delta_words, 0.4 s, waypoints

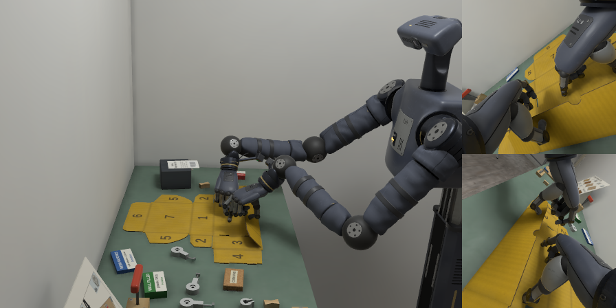R 31 816 1632, -3 100 -1, -4 -1 -100, 75, tips 14 -16 121, 16 105 124, 6 44 74, -10 40 66, -21 39 60. L 60 785 1516, -12 99 -2, 98 12 15, 32, tips 15 -14 107, 16 -79 108, 6 -44 74, -10 -40 67, -21 -39 59. Base. Camera 1678, 1 35 94, 100 -4 0

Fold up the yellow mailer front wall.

R right 7 down 31 away 3 ccw 1 tipright 2 close 15t503508502i506486504m500500500r500500500l500500500 L right 6 up 20 away 5 cw 2 open 10t498508511i500495509r500500500l499500500
